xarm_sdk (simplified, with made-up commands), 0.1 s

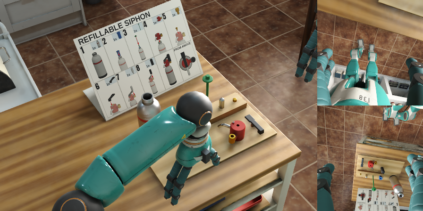R 281 -381 1301, 0 0 -100, 0 100 0, 126, tips 0 -75 146, 12 74 147, -12 74 147. L 363 -56 1078, 0 0 -100, 0 -100 0, 126, tips 0 75 145, 12 -74 147, -12 -74 147. Base. Camera -56 356 1916, 56 -43 -71, -66 -75 -6
right.set_servo_cartesian([281.4, -380.8, 1301.5, 179.9, 0.2, -179.9])
right.set_gripper_position(850)
right.move_thumb(0.0, -74.9, 145.6)
right.move_index(11.5, 73.6, 146.7)
right.move_middle(-11.5, 73.6, 146.7)
left.set_servo_cartesian([362.7, -56.1, 1077.9, -179.9, -0.1, 0.1])
left.set_gripper_position(850)
left.move_thumb(0.0, 75.1, 145.4)
left.move_index(11.5, -74.0, 146.6)
left.move_middle(-11.5, -74.0, 146.6)
base.move(0.0, 0.0, 0.0)

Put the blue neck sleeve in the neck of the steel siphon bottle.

right.set_servo_cartesian([287.1, -381.8, 1300.3, 179.9, 0.0, -179.9])
left.set_servo_cartesian([367.7, -56.8, 1076.8, -179.9, 0.1, 0.1])
base.move(35.2, -5.8, 2.4)
